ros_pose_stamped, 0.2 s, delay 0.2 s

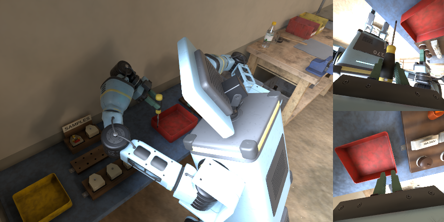R 363 -239 155, 0 0 -100, -30 -95 0, 15. L 421 1 291, -73 -28 -62, 35 -94 0, 33. Base. Camera 6 662 973, 36 -64 -68, -84 -54 7
right_pose: {position: {x: 0.3633, y: -0.2394, z: 0.1552}, orientation: {x: -0.988, y: 0.154, z: -0.001, w: 0.000}}
right_gripper: {position: 0.0153}
left_pose: {position: {x: 0.4211, y: 0.0005, z: 0.2906}, orientation: {x: 0.886, y: 0.161, z: -0.427, w: 0.078}}
left_gripper: {position: 0.0326}
base: {forward: 0.0000, left: 0.0000, turn_left: 0.000}

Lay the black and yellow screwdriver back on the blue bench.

right_pose: {position: {x: 0.3624, y: -0.2396, z: 0.1553}, orientation: {x: -0.988, y: 0.154, z: -0.001, w: 0.000}}
left_pose: {position: {x: 0.4204, y: 0.0003, z: 0.2910}, orientation: {x: 0.886, y: 0.162, z: -0.427, w: 0.079}}
left_gripper: {position: 0.0001}
base: {forward: -0.0030, left: -0.0506, turn_left: -0.202}
